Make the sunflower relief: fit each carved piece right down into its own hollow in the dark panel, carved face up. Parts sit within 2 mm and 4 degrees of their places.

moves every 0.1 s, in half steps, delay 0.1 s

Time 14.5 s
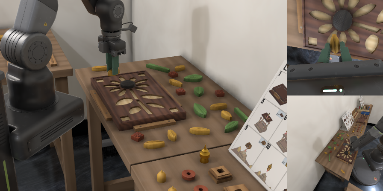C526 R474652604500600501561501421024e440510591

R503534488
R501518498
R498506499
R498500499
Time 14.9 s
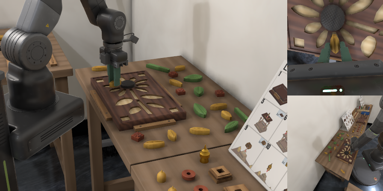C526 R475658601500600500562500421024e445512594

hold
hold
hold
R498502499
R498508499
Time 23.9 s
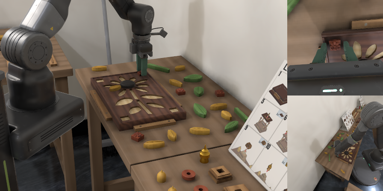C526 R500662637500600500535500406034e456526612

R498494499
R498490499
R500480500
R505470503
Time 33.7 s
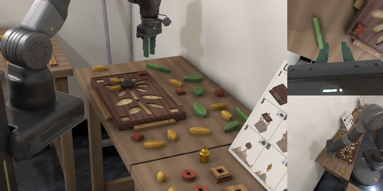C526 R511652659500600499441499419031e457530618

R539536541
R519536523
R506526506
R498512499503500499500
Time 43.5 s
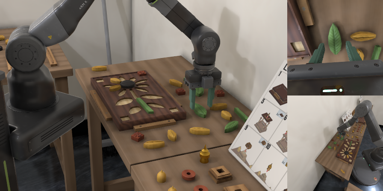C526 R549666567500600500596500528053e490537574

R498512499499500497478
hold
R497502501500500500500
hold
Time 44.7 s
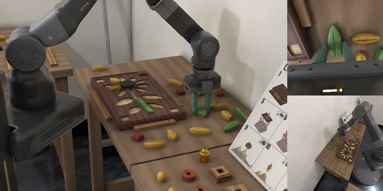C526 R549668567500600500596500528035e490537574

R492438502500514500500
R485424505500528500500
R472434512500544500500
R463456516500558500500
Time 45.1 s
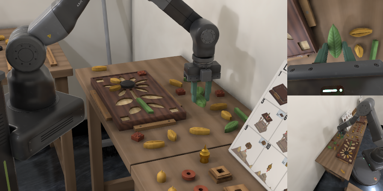C526 R547655568500600500599500513035e481528573

R457470519500562500500
R453478521500564500500
R450486522502564501500
R448490523502562501500
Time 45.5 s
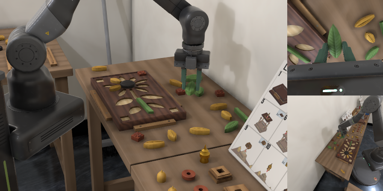C526 R538649573501600500594499466035e473522575

R448494523500564500500
R449498524500564500500
R449498524500564500500
R449500524500564500500
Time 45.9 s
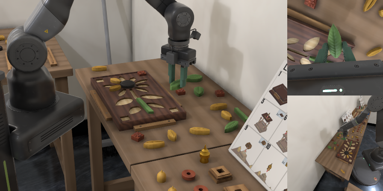C526 R527648578501600500567499426035e466518578

R448502523502562501500
R449504521502562501500
R450508522500564500500
R452514523500562500500
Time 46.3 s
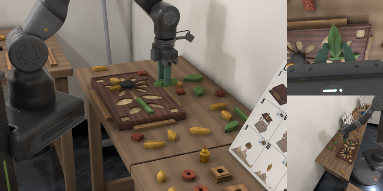C526 R516649583500600500525500403035e460515580

R456526521500550500500
R461536515502538501500
R477536508502522501500
R492528502
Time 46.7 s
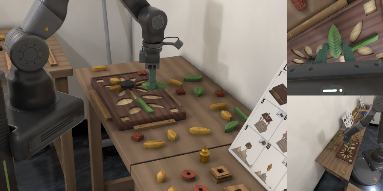C526 R507655587500600500490500401035e462517584

R497516501
hold
hold
hold
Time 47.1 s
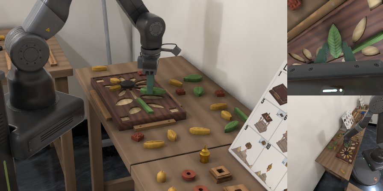C526 R507659587500600500489500401035e464518585

R497502501
R497506501
R497510501
R500510500
R500510500
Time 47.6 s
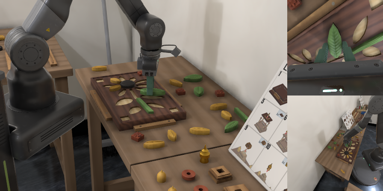C526 R507660587500600500489500401035e465519586

R498510499
R497510501
R497510501
R498508499
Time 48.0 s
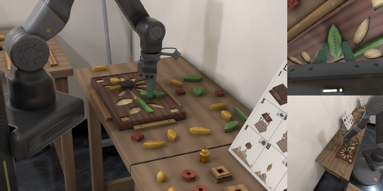C526 R507663588500600500489500401035e467521587

hold
hold
R498500499498498499514
R498500499498498499507
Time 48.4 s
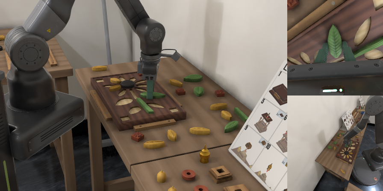C526 R507663587500600500490500401035e467521587

hold
R498498499
hold
hold
R497494501
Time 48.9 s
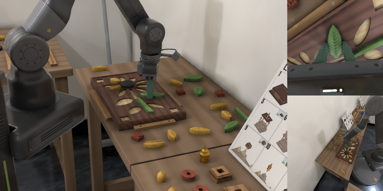C526 R507663587500600499490499401042e467521587

R497488501
R500478500
R504466498501502498500
R528452488501512498500
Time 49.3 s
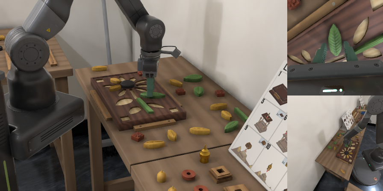C526 R508659587501600500489500401042e464518585

R557444477500524500487
R585458468499538502500
R602478464500548500500
R608492461500552500500
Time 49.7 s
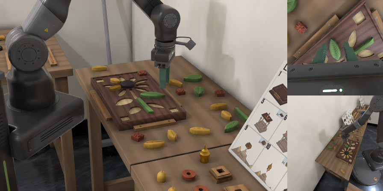C526 R525650581500600500463500407029e467519579

R609496459500554500500
R611498460501554498500
R608498461499554497500
R608498461498554499500
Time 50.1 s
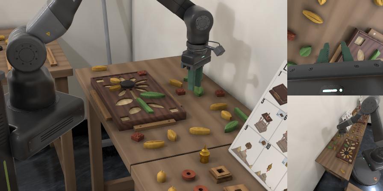C526 R550650572500600500429500430029e481529575

R609500459501552498500
R608504461501552498500
R603512462499550497500
R583526469498536499500
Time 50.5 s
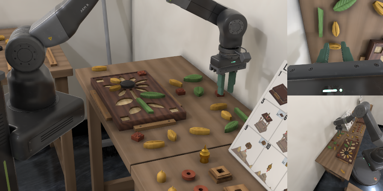C526 R574651563500600500407500463029e496543570

R560536477500520500500
R532536488501510498500
R509528496
R498512499
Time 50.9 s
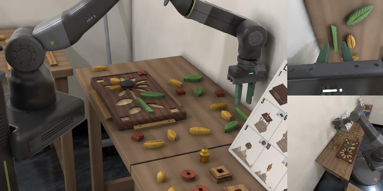C526 R583659560500600500404500473029e503553569

hold
hold
R497498501
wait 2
R498514499
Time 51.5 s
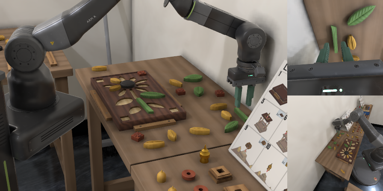C526 R582659560500600500404500473029e503553569

R498528499
R497534501
R497530501
R497522501
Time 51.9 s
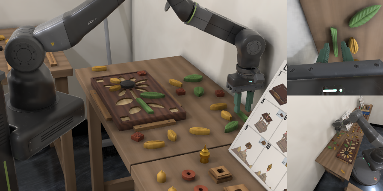C526 R582666560500600500404500473029e505557569

R498512499498498499479
R498504499
R498502499500500500500
R498500499
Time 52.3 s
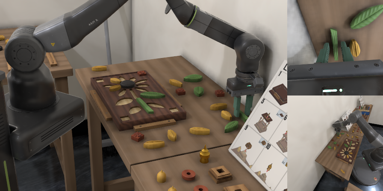C526 R582669560500600500404500472023e506558569

hold
hold
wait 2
R498482499
R497462501
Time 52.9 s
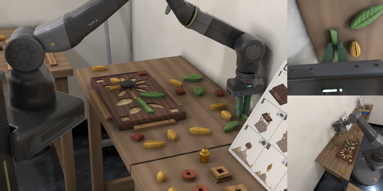C526 R582668560500600500404500472012e505557569

R489434503
R475418507
R444424516
R414444529
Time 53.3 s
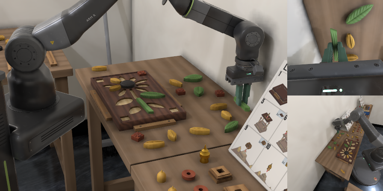C526 R580656561500600500404500472012e500550569

R397468535
R390486538
R390496538
R390496538500498500500
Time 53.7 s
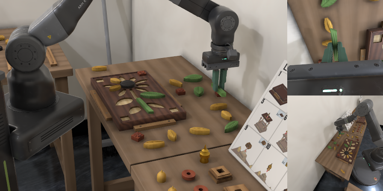C526 R557648569501600500404500472012e482529574

R388498537
R388498537
R388500537
R390500538
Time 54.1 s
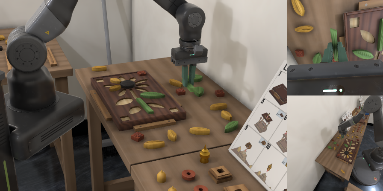C526 R532648578501600499404501472012e468519578

R390498538
R389500535502498501500
R391506536
R397516535
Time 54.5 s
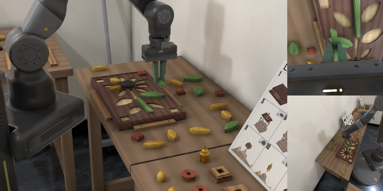C526 R508649586501600500404501471012e455513581

R417530528
R443540518
R472538509
R491530504
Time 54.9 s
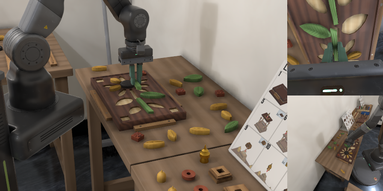C526 R493656592501600500404501471012e454514587

R499516502
R498506499
R498500499
hold
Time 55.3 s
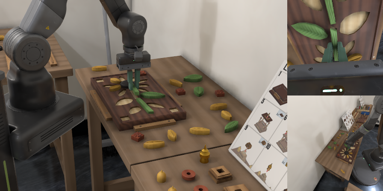C526 R492659592500600500404500471012e456515588

hold
hold
R498502499
R498506499
R500510500
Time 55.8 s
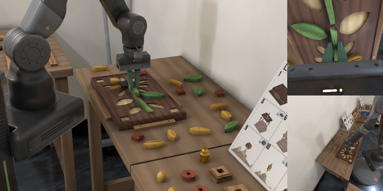C526 R492660592500600500404500471012e456516589

R500510500
R498510499
R497510501
R497510501
